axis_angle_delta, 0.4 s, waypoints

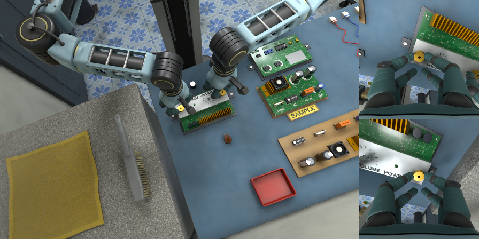R 450 -83 54, -7 -4 -100, 47 -88 0, 16, tips 18 -17 131, 19 16 131, -19 13 130, -19 -11 129. L 428 64 54, -8 -4 -100, 47 -88 0, 16, tips 19 16 131, 19 -16 130, -19 -12 129, -19 12 129. Base. Camera 731 -40 660, -35 -7 -93, 19 97 -14

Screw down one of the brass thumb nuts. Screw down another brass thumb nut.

right position: 0.0 1.7 0.0; rotation: 0.00 0.00 -1.00 57.2; gripper: 0.0; thumb: 0.0 1.1 -0.4; index: 0.0 -1.7 -0.6; middle: 0.0 -1.2 -0.5; ring: 0.0 1.1 -0.5
left position: 0.0 1.7 0.0; rotation: 0.00 0.00 -1.00 57.3; gripper: 0.0; thumb: 0.0 -1.0 -0.3; index: 0.0 1.6 -0.6; middle: 0.0 1.1 -0.5; ring: 0.0 -1.1 -0.5
base: 0.0 0.0 0.0
